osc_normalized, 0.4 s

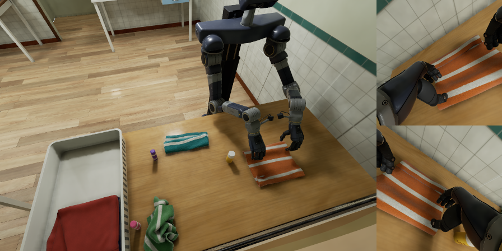R 600 -96 882, -2 12 -99, 100 1 -1, 46, tips 15 16 124, 21 77 125, 4 77 125, -12 77 122, -28 80 109. L 600 86 882, -1 -13 -99, -100 -1 1, 46, tips 15 -17 124, 21 -77 126, 4 -77 125, -12 -77 122, -28 -79 109. Base. Camera 931 -574 1733, -58 15 -80, 26 97 -1

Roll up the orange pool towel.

[-0.199, -0.001, -0.064, 0.003, 0.185, -0.003, 0.04, 0.000, 0.000, 0.000, 0.000, 0.000, 0.000, 0.000, 0.000, 0.000, 0.000, 0.000, 0.000, 0.000, 0.000, 0.000, -0.197, 0.004, -0.063, 0.006, 0.182, -0.008, 0.05, 0.000, 0.000, 0.000, 0.000, 0.000, 0.000, 0.000, 0.000, 0.000, 0.000, 0.000, 0.000, 0.000, 0.000, 0.000, 0.000, 0.000, 0.000]
